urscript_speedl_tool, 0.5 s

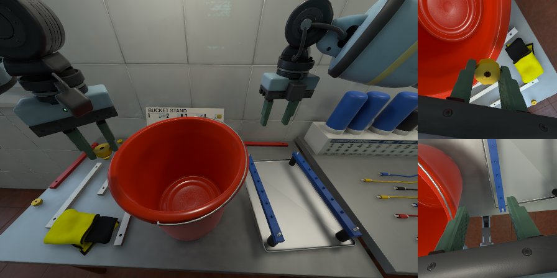R 185 211 334, 0 100 -1, 100 0 9, 52. L -229 208 216, 0 100 0, -80 0 -60, 31. Base. Head 0 40. Camera 615, 0 64 77, 100 0 0

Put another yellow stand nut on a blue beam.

speedl(in_tool([-0.001, 0.000, 0.000, 0.00, 0.00, 0.00]), a=5) # right
rq_move(134) # right
speedl(in_tool([0.000, 0.000, 0.000, 0.00, 0.00, 0.00]), a=5) # left
rq_move(206) # left
set_base([0.019, 0.108, 0.179])
set_head([0.00, 0.00])
